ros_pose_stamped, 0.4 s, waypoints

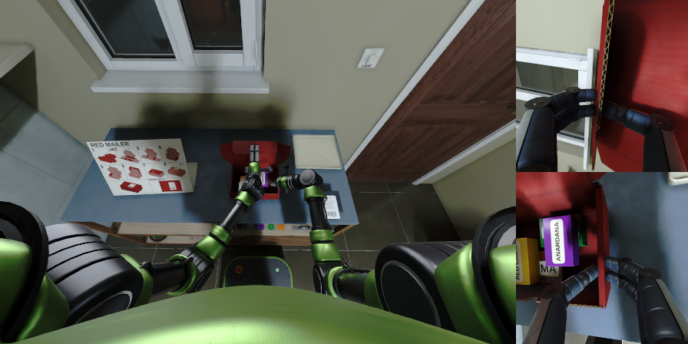R 508 -99 73, 34 17 -93, 4 -99 -16, 5, tips 0 -11 144, 12 11 145, -12 11 145. L 641 20 208, 98 -1 19, 19 -1 -98, 0, tips 0 3 123, 12 -13 131, -12 -13 131. Base. Camera 98 1 911, 50 0 -86, 1 -100 0
right_pose: {position: {x: 0.5080, y: -0.0991, z: 0.0733}, orientation: {x: -0.981, y: -0.007, z: -0.174, w: 0.083}}
right_gripper: {position: 0.0052}
right_thumb: {thumb_x: 0.0000, thumb_y: -0.0112, thumb_z: 0.1440}
right_index: {index_x: 0.0115, index_y: 0.0111, index_z: 0.1454}
right_middle: {middle_x: -0.0115, middle_y: 0.0111, middle_z: 0.1453}
left_pose: {position: {x: 0.6412, y: 0.0197, z: 0.2078}, orientation: {x: -0.448, y: 0.451, z: -0.551, w: 0.540}}
left_gripper: {position: 0.0000}
left_thumb: {thumb_x: 0.0000, thumb_y: 0.0033, thumb_z: 0.1233}
left_index: {index_x: 0.0115, index_y: -0.0127, index_z: 0.1314}
left_middle: {middle_x: -0.0115, middle_y: -0.0129, middle_z: 0.1310}
base: {forward: 0.0000, left: 0.0000, turn_left: 0.000}

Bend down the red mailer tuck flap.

right_pose: {position: {x: 0.5072, y: -0.0995, z: 0.0800}, orientation: {x: -0.981, y: -0.010, z: -0.174, w: 0.084}}
right_gripper: {position: 0.0143}
right_thumb: {thumb_x: 0.0000, thumb_y: -0.0159, thumb_z: 0.1443}
right_index: {index_x: 0.0115, index_y: 0.0165, index_z: 0.1455}
right_middle: {middle_x: -0.0115, middle_y: 0.0165, middle_z: 0.1454}
left_pose: {position: {x: 0.6331, y: 0.0192, z: 0.2032}, orientation: {x: -0.455, y: 0.455, z: -0.545, w: 0.538}}
left_gripper: {position: 0.0078}
left_thumb: {thumb_x: 0.0000, thumb_y: 0.0086, thumb_z: 0.1238}
left_index: {index_x: 0.0115, index_y: -0.0171, index_z: 0.1316}
left_middle: {middle_x: -0.0115, middle_y: -0.0181, middle_z: 0.1312}
